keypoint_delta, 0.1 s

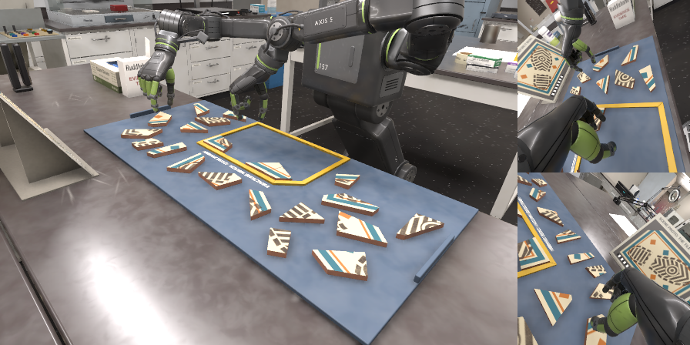R -256 315 925, 0 100 -1, -36 -1 -93, 31, tips 15 15 125, 14 79 125, 6 44 74, -10 40 66, -21 38 59. L -15 314 853, 11 99 3, 97 -10 -22, 26, tips 15 -18 124, 15 -75 125, 6 -44 74, -10 -40 66, -21 -39 60. Base. Camera 399, 1 49 87, 100 -2 0

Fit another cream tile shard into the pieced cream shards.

R500500500501500505498500497t500500500m500500499r500500500l500500499 L495501530494501526483499502t500500500m500500500r500500500l501500500 B500500500
